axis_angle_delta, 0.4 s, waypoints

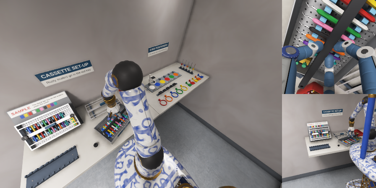R 436 -7 78, -4 -2 -100, 95 30 -4, 20, tips 0 -20 146, 15 9 145, -14 9 145. Base. Camera 3 100 733, 55 -45 -71, -64 -77 0

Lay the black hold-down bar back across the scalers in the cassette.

position: 0.7 1.0 -0.1; rotation: 0.73 -0.66 0.16 0.4; gripper: 0.5; thumb: 0.0 0.6 -0.2; index: -0.5 -0.3 -0.2; middle: 0.4 -0.3 -0.1
base: 0.0 0.0 0.0
